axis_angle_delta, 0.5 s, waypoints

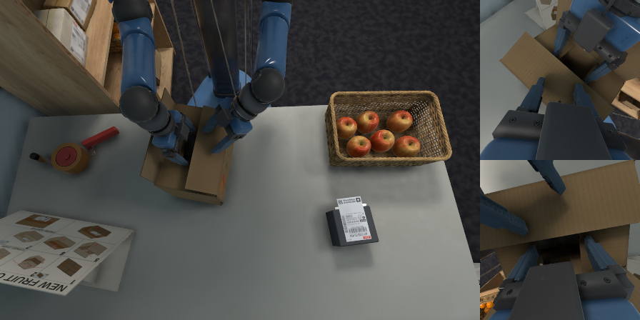R 528 -71 201, 5 22 -97, 98 -19 1, 94. L 524 9 231, 28 -66 -70, -92 -40 1, 60. Base. Camera 791 99 879, -30 -2 -95, 3 100 -3

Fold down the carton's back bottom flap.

right position: 0.1 0.0 -0.1; rotation: -0.33 0.16 0.93 0.1
left position: -0.1 -0.2 -2.1; rotation: 0.98 -0.12 -0.15 0.8; gripper: 6.0
base: 0.0 0.0 0.0
